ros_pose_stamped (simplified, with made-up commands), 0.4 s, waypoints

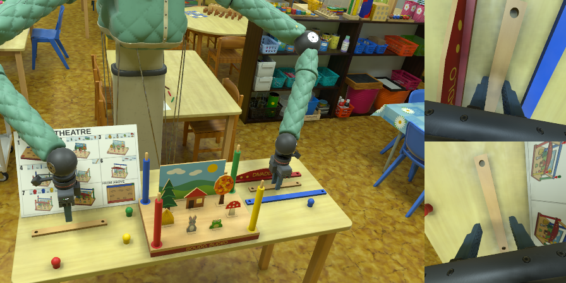R 755 -413 76, -1 0 -100, -100 1 1, 50. L 711 422 15, 0 1 -100, 100 -4 0, 25. Camera 1790 -391 1006, -77 35 -53, 35 93 11
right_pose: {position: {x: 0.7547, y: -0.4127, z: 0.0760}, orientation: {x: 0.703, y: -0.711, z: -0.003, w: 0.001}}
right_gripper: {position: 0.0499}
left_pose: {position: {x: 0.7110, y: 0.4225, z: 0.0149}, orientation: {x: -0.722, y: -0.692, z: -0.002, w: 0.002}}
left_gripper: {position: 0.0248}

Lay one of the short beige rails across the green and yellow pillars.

right_pose: {position: {x: 0.7545, y: -0.4103, z: 0.0712}, orientation: {x: 0.703, y: -0.711, z: -0.002, w: 0.000}}
left_pose: {position: {x: 0.7356, y: 0.3783, z: 0.1525}, orientation: {x: -0.605, y: -0.796, z: -0.001, w: 0.002}}
left_gripper: {position: 0.0004}
